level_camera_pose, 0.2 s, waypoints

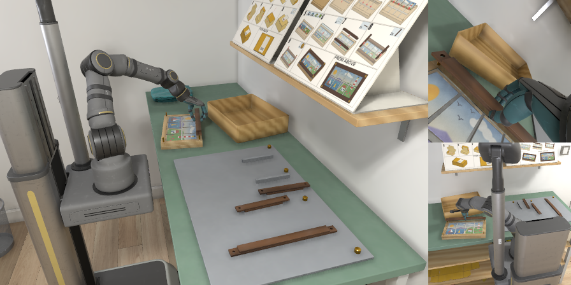R -90 566 1346, 1 100 1, 100 -2 7, 17, tips 12 25 104, 17 54 105, 3 54 105. Base. Camera 631, -1 45 89, 100 3 0
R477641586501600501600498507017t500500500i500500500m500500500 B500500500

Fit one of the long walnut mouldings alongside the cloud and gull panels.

R477643586502600501600498507002t501516495i500489496m500493497
